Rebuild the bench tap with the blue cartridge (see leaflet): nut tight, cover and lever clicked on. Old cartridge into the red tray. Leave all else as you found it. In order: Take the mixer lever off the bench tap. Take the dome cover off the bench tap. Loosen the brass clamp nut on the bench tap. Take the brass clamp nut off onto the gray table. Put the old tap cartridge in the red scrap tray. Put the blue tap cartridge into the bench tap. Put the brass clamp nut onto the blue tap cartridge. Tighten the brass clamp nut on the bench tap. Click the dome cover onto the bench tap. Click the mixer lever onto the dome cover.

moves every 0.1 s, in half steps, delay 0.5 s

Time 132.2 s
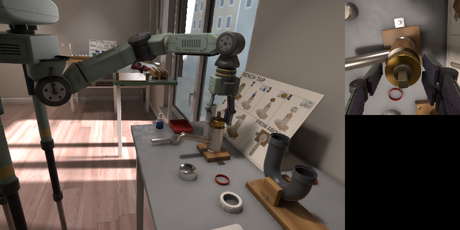C521 R541564414500600500599500516058e467513465

R500500502500604500500
R500500500500610500500
R500500500500610500500
R500500500500610500500
R500500500500610498500
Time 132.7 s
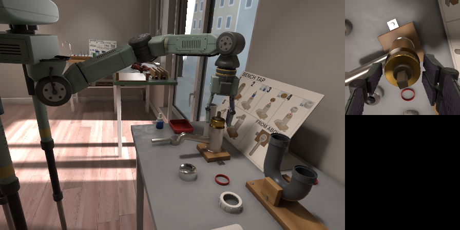C521 R541565414500600500596500472058e468516466

R500502500500608500500
R500500500500608500500
R500500500500610500500
R500500500500612500500
R500500500500608500500
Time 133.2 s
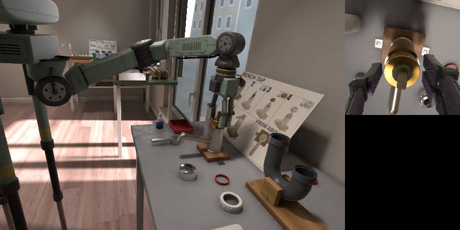C521 R541564415500600500525500403058e470520467

R500500500500610500500
R500500500500610500500
R500502500500608500500
R500500500500612498500
R500500500500610500500e498496500
